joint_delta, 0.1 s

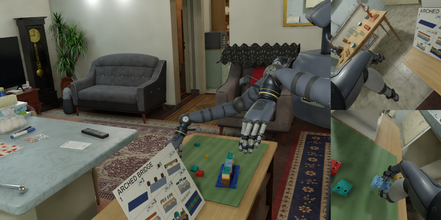R joints 16 46 -8 65 78 -54 -54, 553 -475 57, 4 2 -100, 87 48 5, 26, tips 15 25 124, 24 65 125, 6 66 125, -10 41 57, -22 41 51. L joints 95 41 -81 118 61 -105 95, 532 161 395, 0 0 -100, -91 -42 0, 96, tips 15 12 123, 21 -106 124, 4 -106 125, -13 -107 122, -28 -104 102. Torso joints 729. Base. Camera 1082 935 792, -31 -90 -29, -94 35 -6

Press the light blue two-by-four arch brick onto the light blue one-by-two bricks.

R484525503544572399378485t503531489i498484495m499486494r499501499l500500499 B500500500
